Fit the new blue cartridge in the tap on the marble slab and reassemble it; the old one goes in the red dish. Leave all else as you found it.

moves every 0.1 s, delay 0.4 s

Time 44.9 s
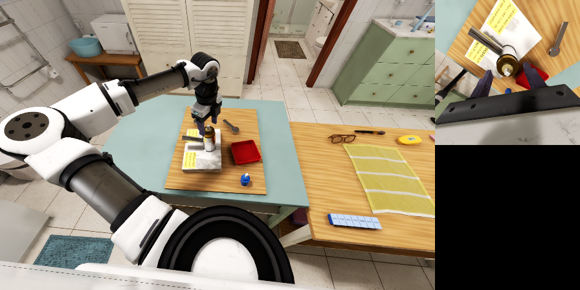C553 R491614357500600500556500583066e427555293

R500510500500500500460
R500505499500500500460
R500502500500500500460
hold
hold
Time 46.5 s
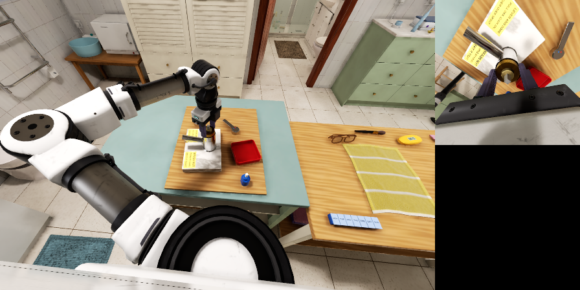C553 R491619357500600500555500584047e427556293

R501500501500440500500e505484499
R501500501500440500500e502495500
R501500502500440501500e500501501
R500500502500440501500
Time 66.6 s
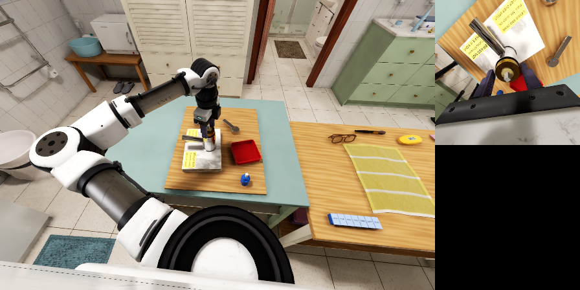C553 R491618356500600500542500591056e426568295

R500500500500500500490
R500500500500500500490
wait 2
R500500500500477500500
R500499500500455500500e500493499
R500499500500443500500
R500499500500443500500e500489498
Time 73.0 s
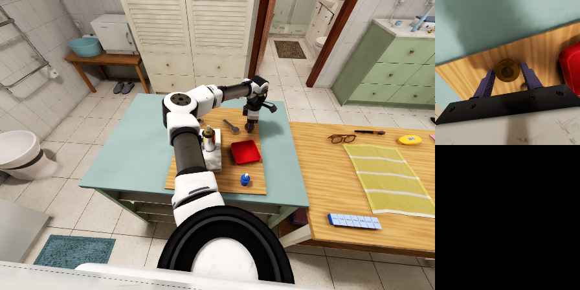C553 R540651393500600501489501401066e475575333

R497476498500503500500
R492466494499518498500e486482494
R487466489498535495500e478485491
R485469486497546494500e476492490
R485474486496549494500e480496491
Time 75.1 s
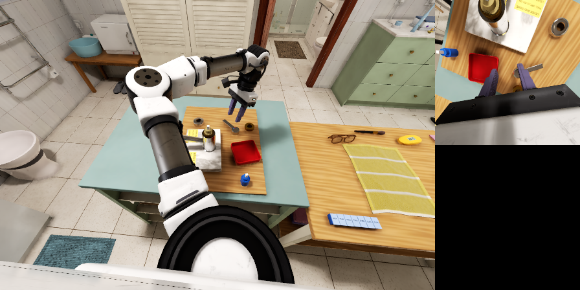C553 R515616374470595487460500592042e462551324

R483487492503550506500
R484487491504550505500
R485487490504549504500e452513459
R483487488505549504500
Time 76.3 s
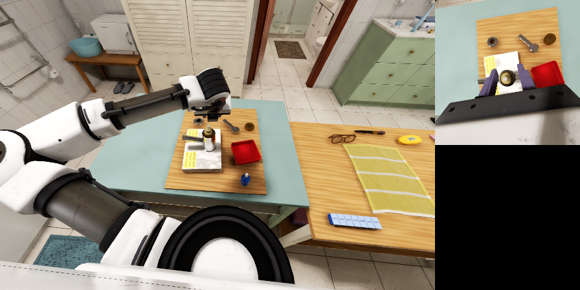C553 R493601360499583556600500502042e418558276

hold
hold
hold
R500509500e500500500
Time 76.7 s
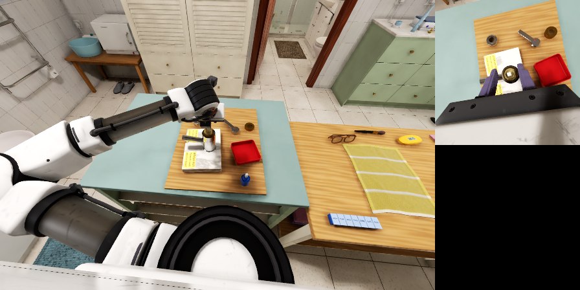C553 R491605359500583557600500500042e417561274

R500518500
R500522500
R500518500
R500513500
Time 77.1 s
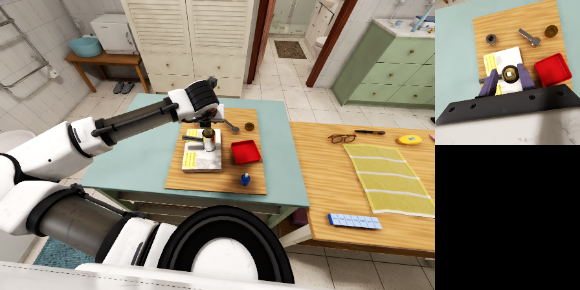C553 R491606359500583556600500500042e417561274

R500509499500500500460
R500505500500500500460
R500502500500500500460
hold
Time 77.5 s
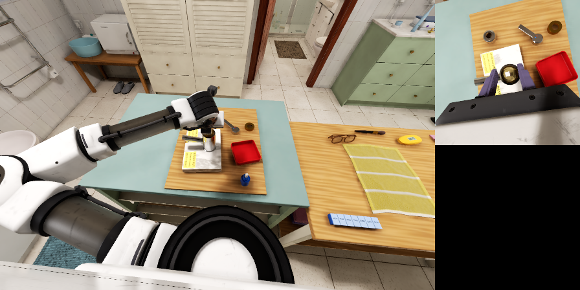C553 R491614359500583556600500500042e417565274

R500500500500500500474
hold
hold
hold
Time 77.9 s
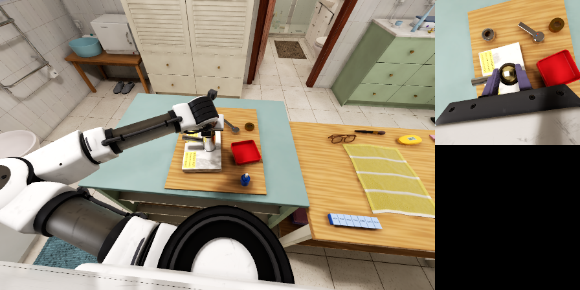C553 R491616359500583556600500500023e417565274

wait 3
R500494500
R500487500
R500481500
R500477499
R500479499
R500480500
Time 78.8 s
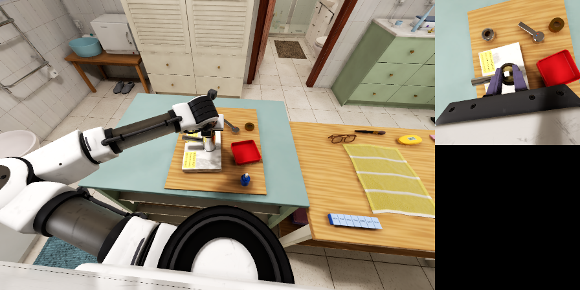C553 R491615358500583555600500500022e417564274

R500483499
R500487499
R500494499
hold
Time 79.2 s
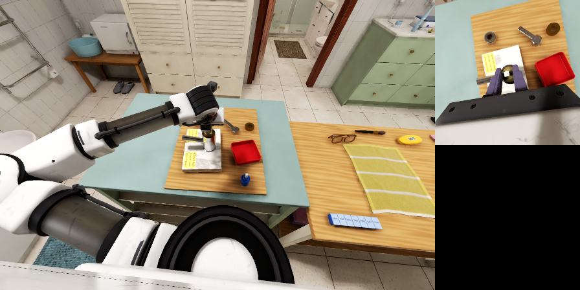C553 R491608358500583556600500500022e417561274

hold
hold
R503494499500501500500
R509489499500502500500
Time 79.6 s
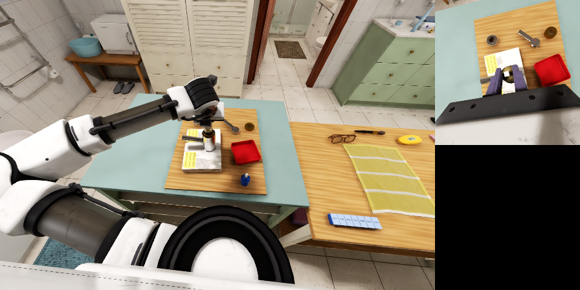C553 R491604359500583556600500500022e417560274

R522494498500505500500e506491513
R534506497500507500500
R543518496500508500500
R546525496500508500500
R546530495500508500500
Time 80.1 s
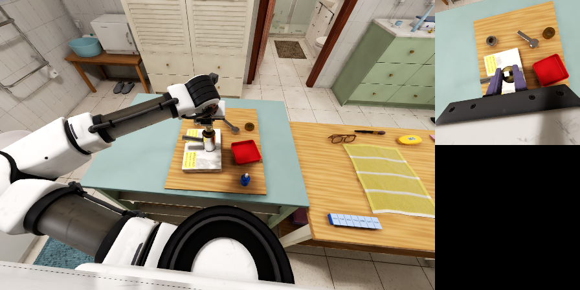C553 R493601358501583556600500498022e418558276

R544532495500508500500
R542534496500508499500
R539534496500507499500
R531530497500506500500
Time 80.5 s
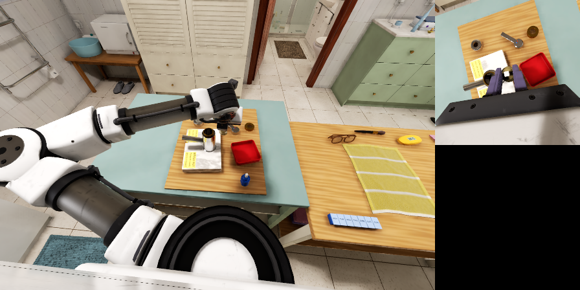C553 R511609357507583556599500487022e425560291

R522524497500504500500
R511517499
R504512499500501500500
R500508500
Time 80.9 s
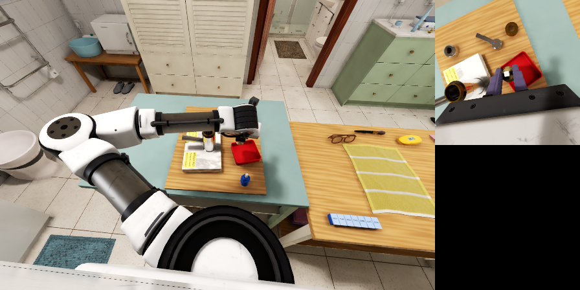C553 R528623355513583555597500476022e433567305

R500505500
hold
hold
hold
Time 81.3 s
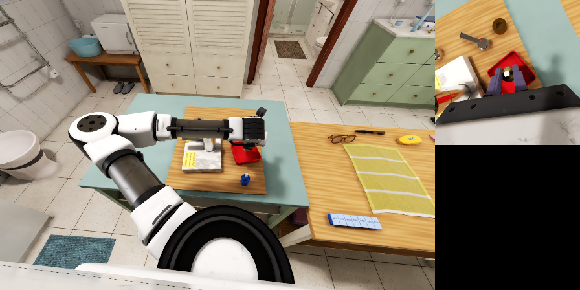C553 R532630355515583554596500473022e435570307

R499509499
R499518498
R499520498
R500516499
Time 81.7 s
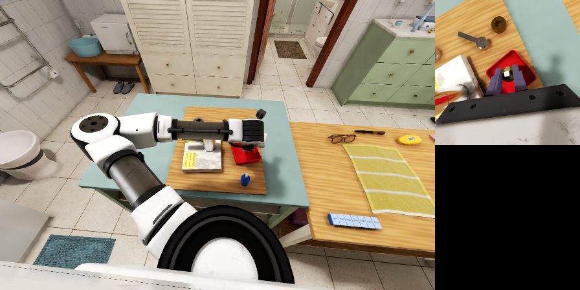C553 R532631355515583554596500473022e435571308

R500511499
R500507499
R500504500
R500502500
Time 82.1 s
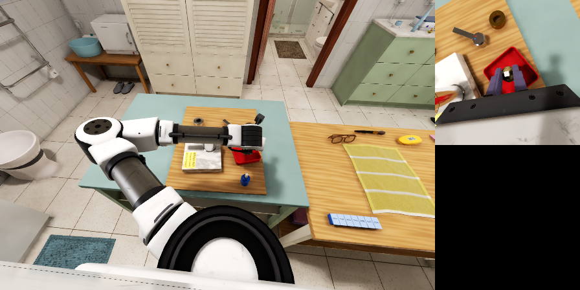C553 R531637354514583554596500473022e435575308

hold
hold
R500501500500500500520
R500500500
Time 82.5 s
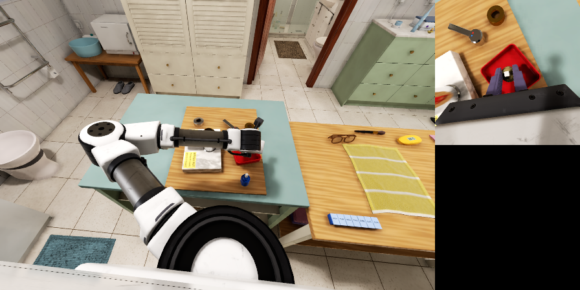C553 R532640354515583554596500473022e435576308

hold
hold
hold
hold
hold
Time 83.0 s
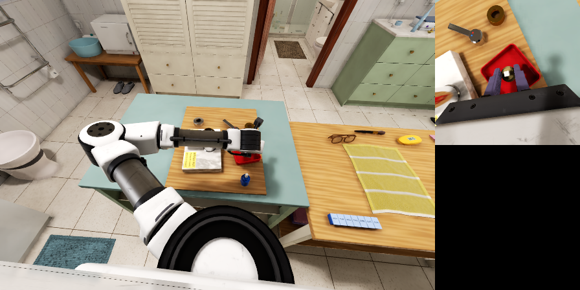C553 R531640354515583554596500473042e435576308

R500489499499500500500
R499479495498500501500
R498474484493501503500
R496476472486501504500
R495481466482501505500
R495487465481501505500e504479500
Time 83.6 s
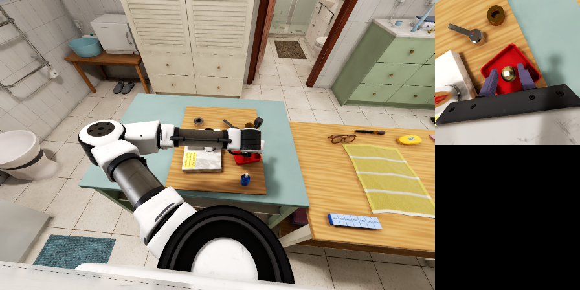C553 R531637354515583554596500473042e435573307

R495492465481502506500
R495495464481502506500
R494497461481502506500
R494500460482502506500
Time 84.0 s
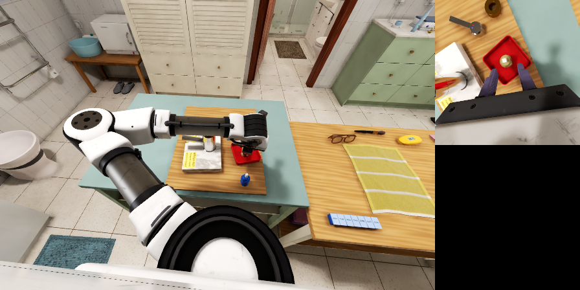C553 R530628343510592537596500472042e435564307

R495506465486502505500e504500504
R497511473491502503500e502504503
R498513484495501501500e500505501
R499511494
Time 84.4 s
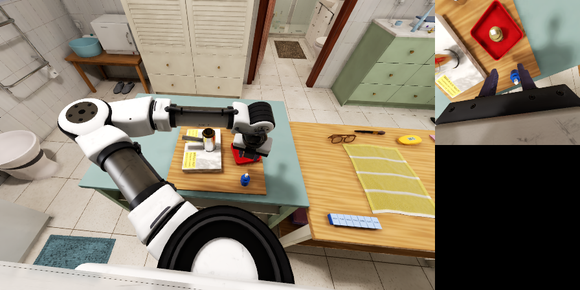C553 R528626328503599512595500470042e437561308

R500508500
R500506501
hold
R500501500
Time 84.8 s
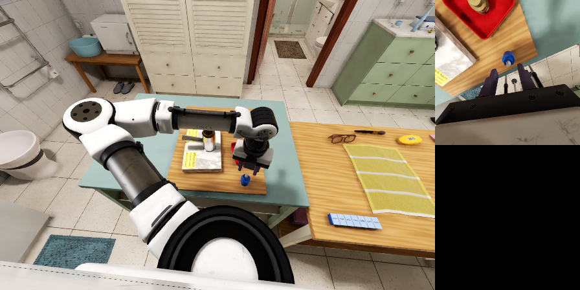C553 R527630318500600500595500467042e437562309

hold
hold
R501509501
R502518501
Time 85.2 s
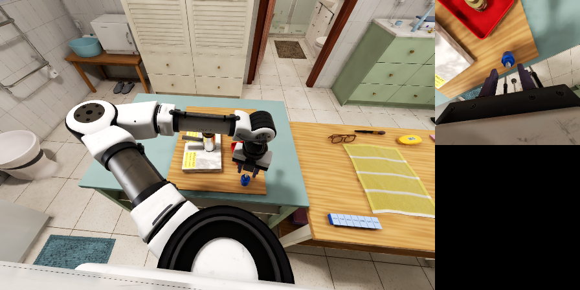C553 R527632318500600500595500468042e437563309

R502521501
R501518500
R500513500
R499508500500501500460
R500504500500500500460
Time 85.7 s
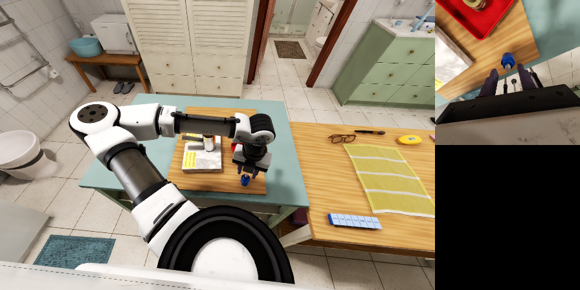C553 R527636319500600500595500467042e438567310

R500502500500500500460
R500501500500500500463
hold
hold
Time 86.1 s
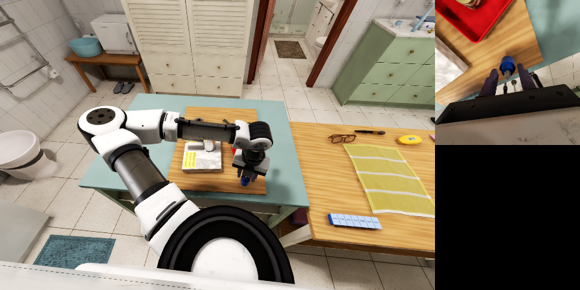C553 R527641319500600500594500467042e438569311

hold
hold
hold
R499488501500499500500
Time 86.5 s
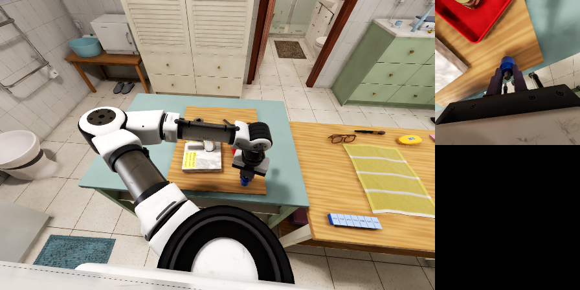C553 R527642319500600500594500467022e438569311

R498475502500495500500e497484495
R494464507500480501500e496477492
R489461511500464501500e493476487
R486464515500454500500e491477483
R484470516500452500500e491478482
R483476518500451501500e492481484
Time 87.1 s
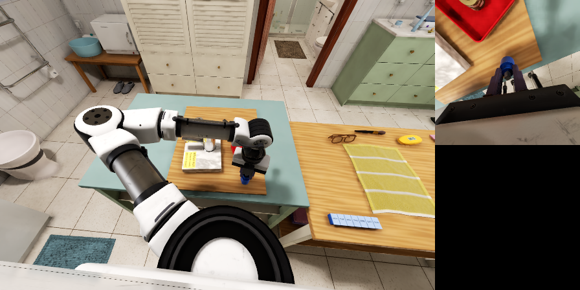C553 R527635319500600500596500472022e437564309

R483480518500451501500e493481484
R484482518500451500500e494480484
R483484518500451500500e496480484
R483485518500451500500e497482485
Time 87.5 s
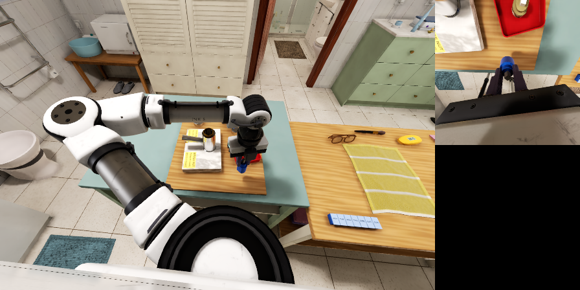C553 R521621325500600500594500535022e433555302

R482486518500451501500e494497490
R482486519500451501500e494500492
R481487521500451500500e496497492
R480488522500451500500e495502494
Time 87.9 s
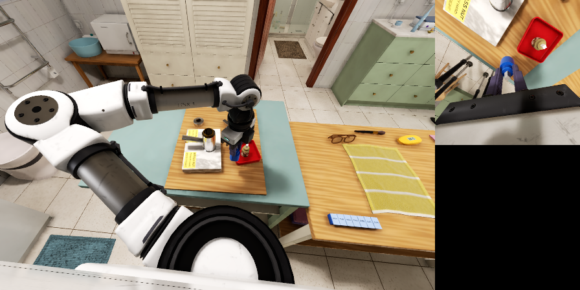C553 R514614333500600499549500587022e431547295

R478488523500451500500
R476489525500451501500
R474490527500453501500e498501497
R475494526500461500500e497508500
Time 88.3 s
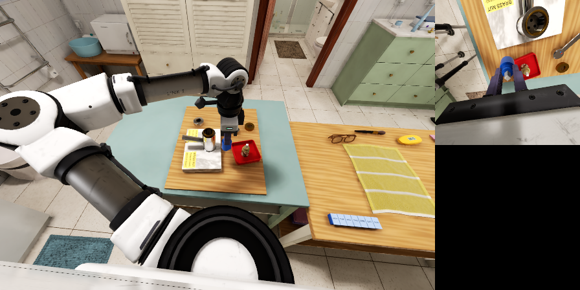C553 R506608341501600500482501598022e429547292

R478499524501473500500
R485504516501486501500
R494507507500495501500
R499507502500499500500
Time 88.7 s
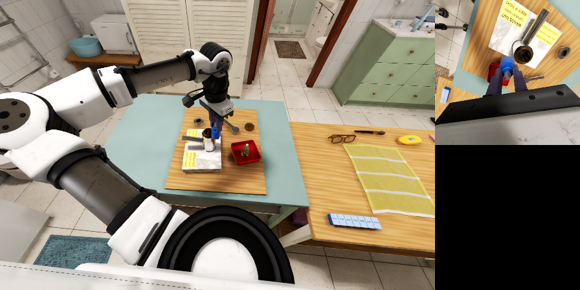C553 R496604351501600500425501566022e428549291

R500505500
hold
hold
R500500500
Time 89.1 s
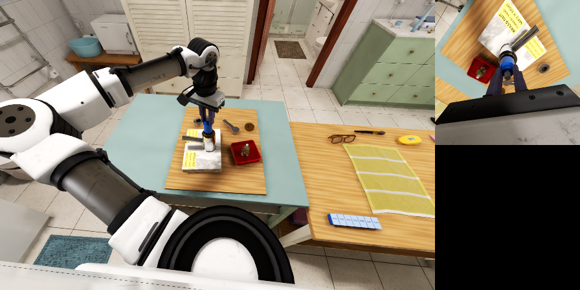C553 R491606356500600500414500551022e428550292

hold
R500501500
R500503500
R500505499500500499500
R500504499
R500503499
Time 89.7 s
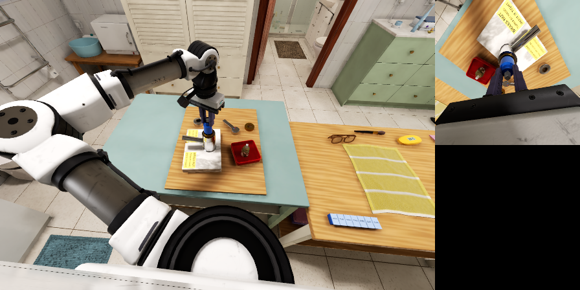C553 R491607356501600500414500551022e428550291

hold
hold
R500500500
R500497500
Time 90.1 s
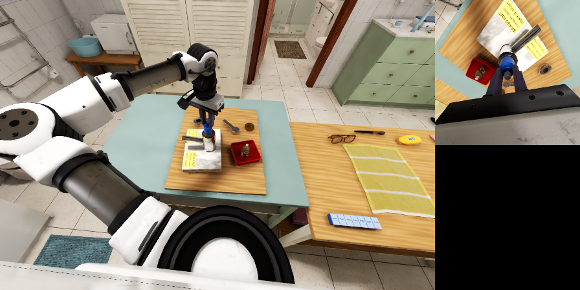C553 R491608356502600501414501551022e427551291

hold
hold
R500501500
R500502501501500500500
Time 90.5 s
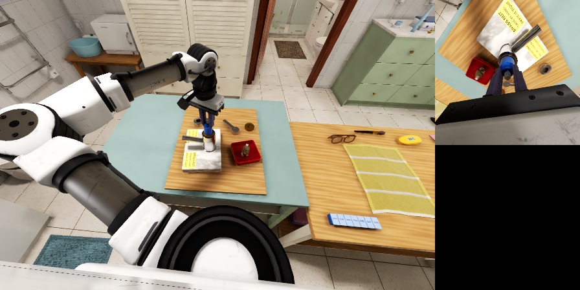C553 R491608356502600500414501551022e427551291

R500503500
R500503500
hold
hold
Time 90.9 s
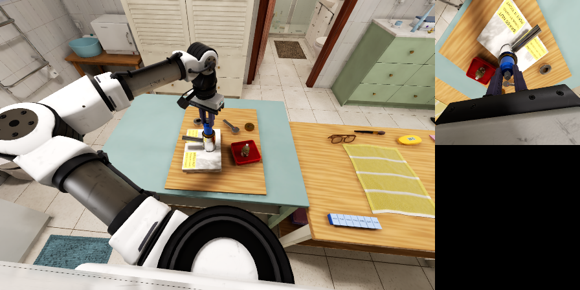C553 R491608356502600501414501551022e427551291

R500500500
hold
R500501500
R500505500
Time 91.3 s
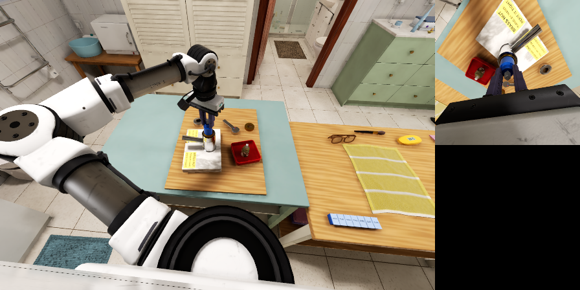C553 R491609356502600501414501551022e427552291

R500510500
R500513500
R500514500e500503501
R500513499
R500510499
R500508500
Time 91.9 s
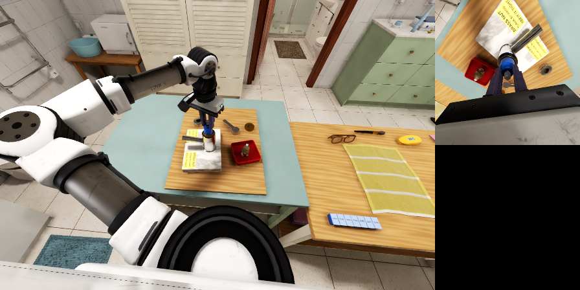C553 R491612356502600501414501551022e426554291

R500506500
hold
hold
R500501500499500500520
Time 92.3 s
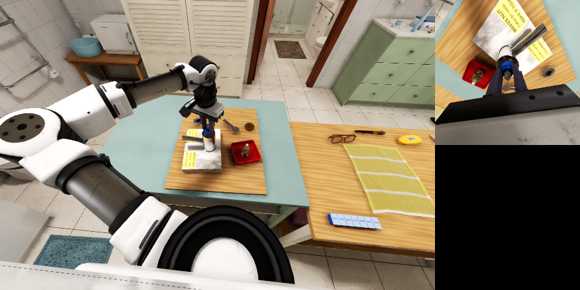C553 R491616356502600502414501551022e426555291

R500500500
hold
hold
hold
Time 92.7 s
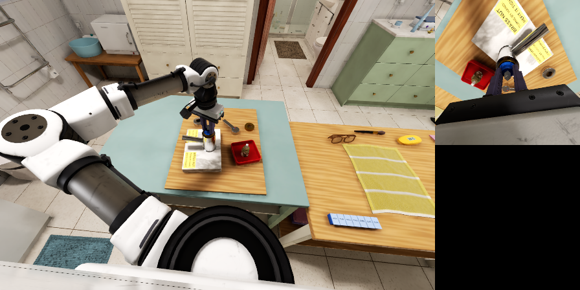C553 R491617356501600501414500551022e426555292

hold
hold
hold
hold
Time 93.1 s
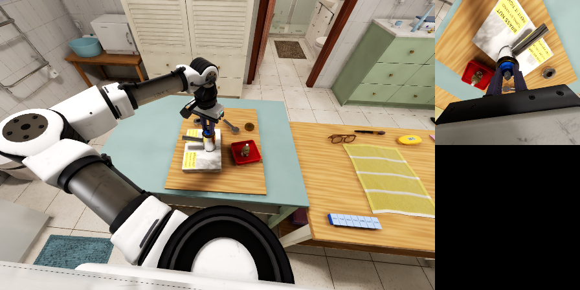C553 R491617356501600501414501551025e426555292

R500492500
R502485502
R511486509500497500500
R523494517500491500500
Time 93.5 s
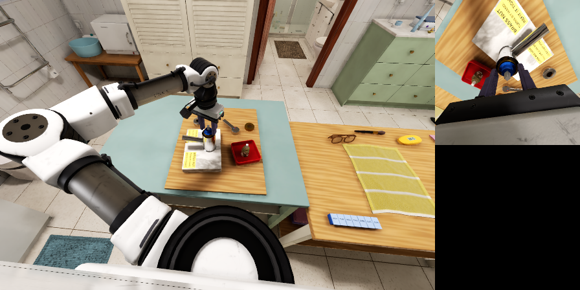C553 R491617356501600501414501551042e426555292

R533505524500478501500e525493532
R538513528500466501524e530495536
R538516528500458500500e533497536
R535517526500455500500e532499532
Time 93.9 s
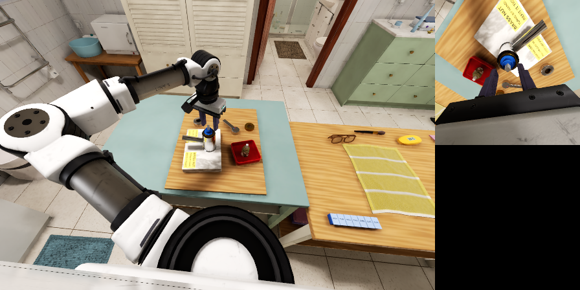C553 R495613360501600501411501546042e430553296

R532518524500453500500e531500528
R531519522500452500500e530503526
R530519521500452500500e530504524
R529519522500453500500e531506523
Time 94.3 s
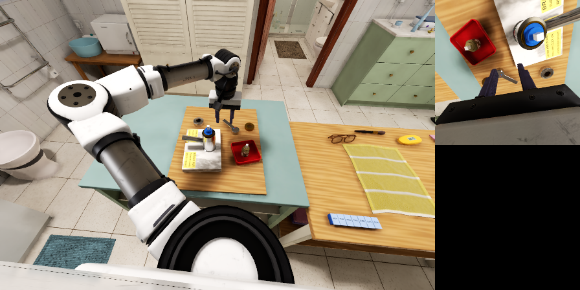C553 R510618371500600500400500494051e443551311

R530521523500453500500e533509523
R532523524500453500500e535511522
R533526524501456500500e538513522
R533528524501462500500
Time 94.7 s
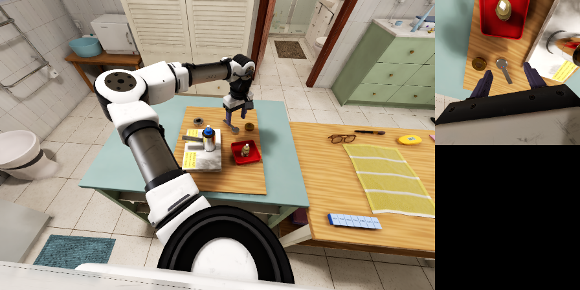C553 R522626380500600500426500433066e456553321

R526526519501475500500
R517523513500488500500
R508517506500496500500
R503512502
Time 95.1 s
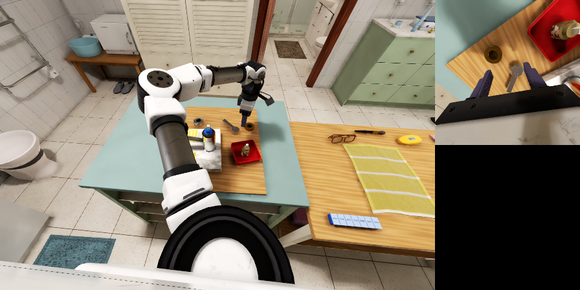C553 R536636390500600500478500402066e471558330

R500507501
R500505500
hold
hold
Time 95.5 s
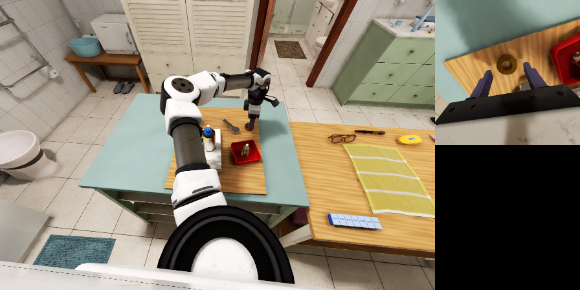C553 R540644393500600500489500401066e477564333

hold
R500507500
R500513500
R500514500e502504501
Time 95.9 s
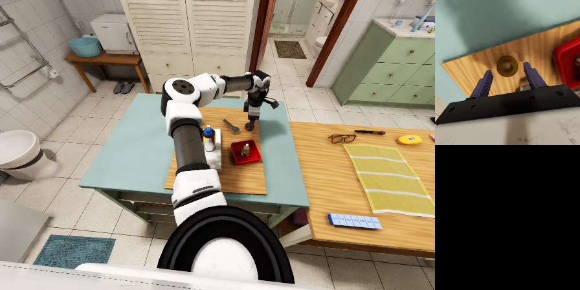C553 R540645393500600500489500401066e477565333

R500509500501500500460
R500505500501500500460
R500503500500500500460
hold
hold
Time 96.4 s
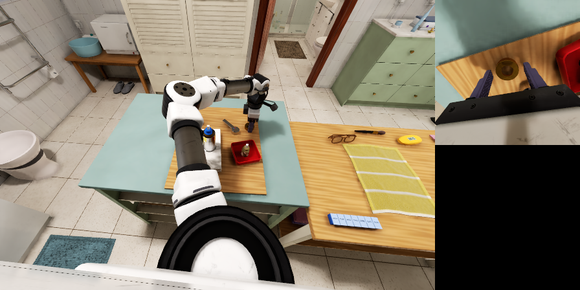C553 R540650393500600500489500401066e477567333

R500500500500500500460
R500500500500500500490
R500500500500500500490
R500500500500500500490
